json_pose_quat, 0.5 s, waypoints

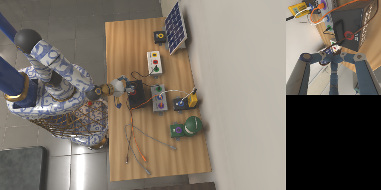R 476 -75 993, 64 38 -66, -71 62 -33, 1, tips 0 -9 132, 6 3 130, -8 7 133. Base. Camera 519 -564 2034, 2 38 -93, 100 -10 -2
{"arm": {"position": [0.476, -0.075, 0.993], "rotation": [0.411, -0.436, 0.800, 0.017], "gripper": 0.001, "thumb": [0.000, -0.009, 0.132], "index": [0.006, 0.003, 0.130], "middle": [-0.008, 0.007, 0.133]}, "base": [0.000, 0.000, 0.000]}

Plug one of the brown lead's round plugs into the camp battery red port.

{"arm": {"position": [0.485, -0.076, 0.954], "rotation": [0.452, -0.403, 0.796, 0.010], "gripper": 0.000, "thumb": [0.000, -0.003, 0.129], "index": [0.004, 0.001, 0.129], "middle": [0.000, 0.000, 0.127]}}
